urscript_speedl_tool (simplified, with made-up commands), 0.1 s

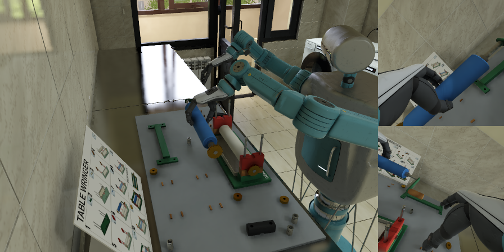R 111 461 1183, -12 96 -25, -99 -13 -4, 94, tips 15 -8 124, 21 101 126, 4 102 126. L 25 475 855, -22 97 -6, 94 23 24, 41, tips 15 -18 124, 22 -74 125, 5 -75 126. Base. Camera 713, -1 50 87, 100 2 0

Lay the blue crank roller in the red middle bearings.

right: speedl(in_tool([0.000, 0.000, 0.000, 0.00, 0.00, 0.00]), a=5)
right: rq_move(6)
right: set_thumb([0.000, 0.000, 0.000])
right: set_index([0.000, 0.000, 0.000])
right: set_middle([0.000, 0.000, 0.000])
left: speedl(in_tool([0.074, 0.191, -0.108, 0.00, 0.00, 0.00]), a=5)
left: rq_move(184)
left: set_thumb([0.000, 0.000, 0.000])
left: set_index([0.000, 0.000, 0.000])
left: set_middle([0.000, 0.000, 0.000])
set_base([0.000, 0.000, 0.00])
